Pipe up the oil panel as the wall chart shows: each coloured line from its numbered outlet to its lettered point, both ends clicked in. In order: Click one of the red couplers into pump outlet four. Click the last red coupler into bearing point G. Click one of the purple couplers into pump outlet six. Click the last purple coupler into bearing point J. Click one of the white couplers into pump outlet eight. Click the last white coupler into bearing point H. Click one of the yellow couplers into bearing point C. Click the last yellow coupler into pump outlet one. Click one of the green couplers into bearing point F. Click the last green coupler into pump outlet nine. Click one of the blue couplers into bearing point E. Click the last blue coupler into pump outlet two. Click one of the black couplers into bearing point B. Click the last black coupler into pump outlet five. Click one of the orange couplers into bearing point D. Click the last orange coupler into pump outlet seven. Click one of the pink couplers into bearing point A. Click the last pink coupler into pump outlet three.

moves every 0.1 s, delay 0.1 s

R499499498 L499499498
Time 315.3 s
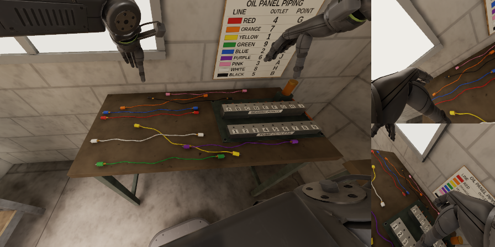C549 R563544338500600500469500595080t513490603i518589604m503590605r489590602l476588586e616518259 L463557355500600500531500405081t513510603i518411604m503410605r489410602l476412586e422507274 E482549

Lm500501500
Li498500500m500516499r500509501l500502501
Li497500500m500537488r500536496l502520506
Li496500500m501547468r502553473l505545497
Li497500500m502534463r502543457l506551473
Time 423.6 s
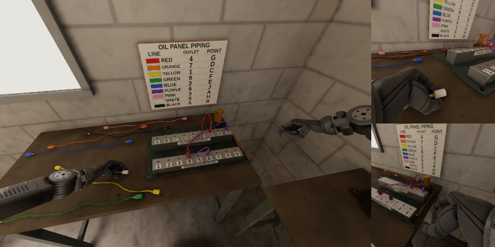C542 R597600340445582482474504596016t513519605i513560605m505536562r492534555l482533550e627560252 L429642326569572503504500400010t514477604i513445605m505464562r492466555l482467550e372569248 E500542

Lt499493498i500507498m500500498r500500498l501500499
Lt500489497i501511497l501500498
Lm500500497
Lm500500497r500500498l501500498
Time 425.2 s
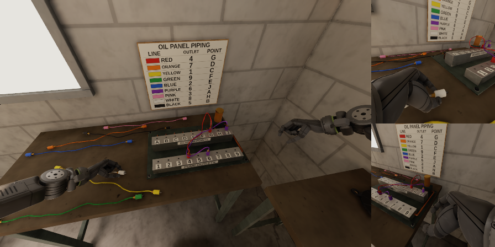C542 R597600340445582482474504596016t513519605i513560605m505536562r492534555l482533550e627560251 L427635321568573499497502400005t513473604i513449604m505462553r492466548l482465543e370561241 E500542

L517475472506522507500
L523483474507523507500t501493498i501507498r500499499
L526487476507523507500
L530489479508523507500
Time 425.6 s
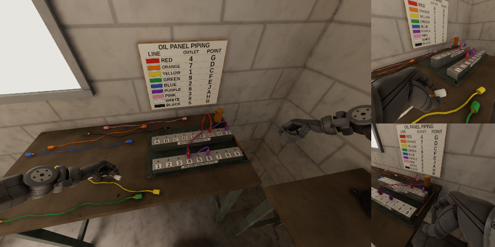C542 R597600340445582482474504596016t513519605i513560605m505536562r492534555l482533550e627560252 L433627311560580489473507404005t514473604i514448605m505462553r491465547l482465543e370557237 E500542

L534491483508523507500
L538492486509523506500
L541493490509522506500t501495499i500506499
L544494493510521506500t501497500i500503500m500500501r500500501
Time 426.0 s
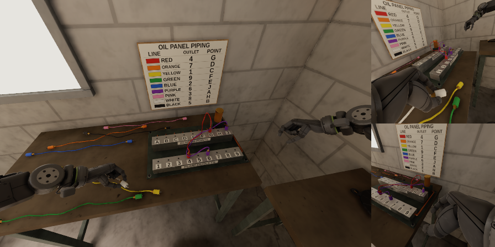C542 R597600340445582482474504596016t513519605i513560605m505536562r492534555l482533550e627560252 L444624306549585482448513416005t514473604i514448605m505462553r492464547l482465543e370560241 E500542

L547495497511521507500t501498500m500500502r500500502l500501501
L551496500512521506500t500497499i500503499m500501503r500501503l501501502e510534535
L554497504513521506500t499495499i500505499e515538542
L558498506513520506500
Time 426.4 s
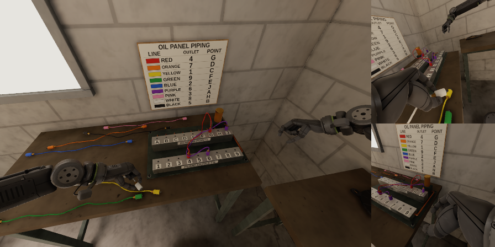C542 R597600340445582482474504596016t513519605i513560605m505536562r492534555l482533550e627560251 L460623305538591482427517433005t514473604i513448605m505463555r492465549l482466545e373570252 E500542

L561498508514519506500
L565498509515517506500
L567498510517516506500t501494499i501506498
L569498509517514506500t501493498i501507497
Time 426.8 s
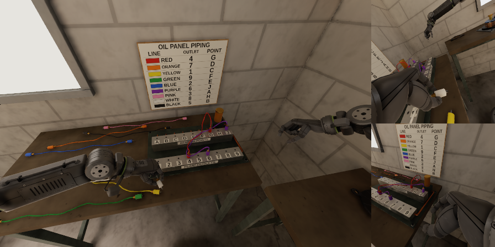C542 R597600340445582482474504596016t513519605i513560605m505536562r492534555l482533550e627560251 L480623308528595490414520454005t514473604i513448606m505464556r492465550l482466545e384583270 E500542

L569498509518512506500i501508498m500499499r500499499
L570499509518510506500t500491497i501508497l500500499
L570499509519509506500m500499498r500499498
L569499509519507506500l500499498
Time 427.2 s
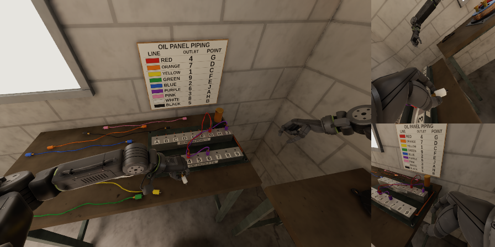C542 R597600339445582482474504596016t513519605i513560605m505536562r492534555l482533550e627560251 L503623312520598506407521471005t514473604i513449605m505463555r492464549l482466545e403592287 E500542

L569499509519506506500m500500498
L568497511520504506500e572507530
L567496514521503507500
L563491519522502507500e570490525
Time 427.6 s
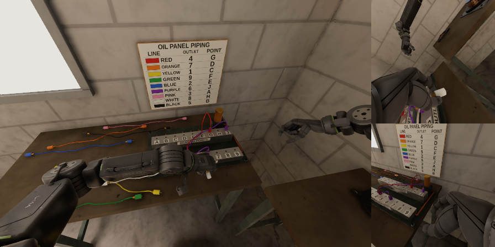C542 R597600339445582482474504596016t513519605i513560605m505536562r492534555l482533550e627560251 L526622316514596526403519482005t514472604i513449605m506462553r492464548l482465543e427596298 E500542

L557487524523501508500e565483521
L545480530523498509500e557477518
L533476537523496509500e548474514
L519474543522494510500
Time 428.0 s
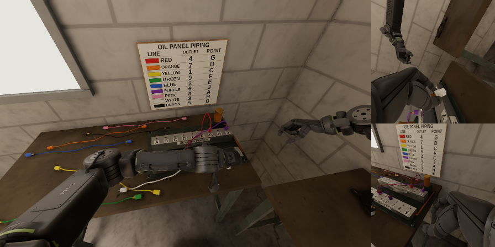C542 R596601339445582482474504596016t513519605i513560605m505536562r492534555l482533550e627560251 L544617326505587549402513486004t514472604i513449605m506463553r492464548l482465543e446589304 E500542

L508478547521493510500
L501496543519494510500
L498516536516496508500e513505497
L497529524512498506500e508515493
